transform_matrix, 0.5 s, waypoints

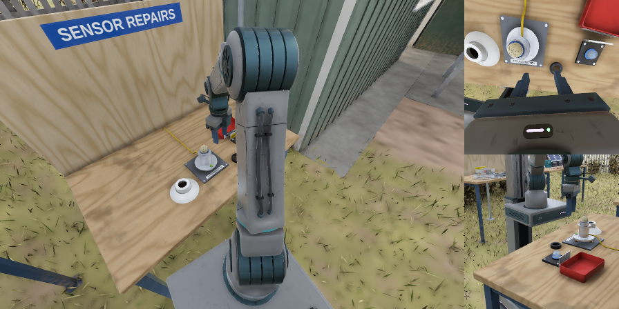R 509 -154 167, 1 0 -100, 43 -90 0, 51. Base. Camera -9 108 694, 57 -35 -74, -53 -85 0
matrix: 0.902 0.431 0.010 0.509 0.431 -0.902 0.000 -0.154 0.009 0.005 -1.000 0.167; gripper: 0.051
base: 0.000 0.000 0.000

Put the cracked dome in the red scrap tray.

matrix: 0.988 0.155 0.002 0.530 0.155 -0.988 -0.002 -0.084 0.002 0.002 -1.000 0.165
